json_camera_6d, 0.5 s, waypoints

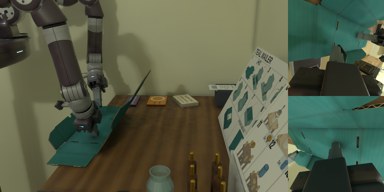R -174 128 936, 12 66 75, -12 75 -65, 0. L -190 36 1109, 15 89 -42, -18 -39 -90, 0. Base. Camera 1225, -4 -95 -31
{"right": {"position": [-0.174, 0.128, 0.936], "rotation": [0.986, 0.012, -0.168, -0.119, 0.755, -0.645], "gripper": 0.000}, "left": {"position": [-0.190, 0.036, 1.109], "rotation": [0.973, -0.208, -0.099, -0.176, -0.395, -0.902], "gripper": 0.000}, "base": [0.000, 0.000, 0.000]}

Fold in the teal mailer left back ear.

{"right": {"position": [-0.175, 0.140, 0.941], "rotation": [0.986, 0.014, -0.168, -0.122, 0.748, -0.652], "gripper": 0.000}, "left": {"position": [-0.096, 0.028, 1.153], "rotation": [0.974, -0.205, -0.099, -0.174, -0.392, -0.903], "gripper": 0.000}, "base": [0.000, 0.000, 0.000]}
